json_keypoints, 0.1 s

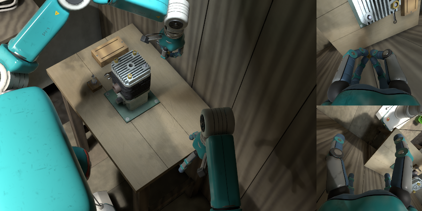R 454 -160 318, 0 0 -100, -1 100 0, 126, tips 0 -73 123, 72 0 123, 0 72 123, -72 0 123. L 544 228 286, 1 13 -99, -54 83 11, 9, tips 0 12 122, 11 0 122, 0 -11 122, -11 0 122. Base. Camera 94 -497 1399, 26 43 -86, 89 -45 4
{"right": {"points": [454.1, -160.1, 437.9, 454.1, -233.1, 317.9, 453.3, -87.0, 318.0], "thumb": [0.0, -72.6, 123.2], "index": [72.4, 0.0, 123.3], "middle": [0.0, 72.4, 123.3], "ring": [-72.4, 0.0, 123.3]}, "left": {"points": [543.4, 212.0, 404.4, 536.4, 240.1, 287.1, 552.3, 215.8, 283.9], "thumb": [0.0, 11.5, 122.3], "index": [11.5, 0.0, 122.2], "middle": [0.0, -11.1, 122.4], "ring": [-11.3, 0.0, 122.5]}, "base": [0.0, 0.0, 0.000]}

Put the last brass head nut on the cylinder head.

{"right": {"points": [453.7, -159.9, 438.1, 453.7, -233.0, 318.1, 452.9, -86.9, 318.2], "middle": [0.0, 72.3, 123.3]}, "left": {"points": [496.7, 227.2, 406.0, 492.7, 250.2, 287.8, 503.0, 233.2, 285.9], "thumb": [0.0, 4.7, 119.3], "index": [2.0, 0.0, 117.1], "middle": [0.0, -1.5, 117.2], "ring": [-1.5, 0.0, 117.2]}}
